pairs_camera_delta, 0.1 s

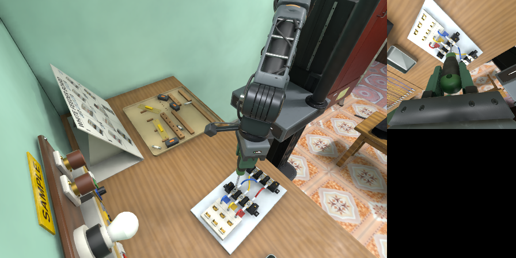R 138 77 575, -1 70 72, -6 -72 69, 31. Base. Camera 1484, 0 -70 -72

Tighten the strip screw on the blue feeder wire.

position x=+0 y=-1 z=+2 rotation rx=+0.0 ry=-21.4 rz=-22.1 grip=-9 | base forward=+0 left=+0 turn_left=+0.0
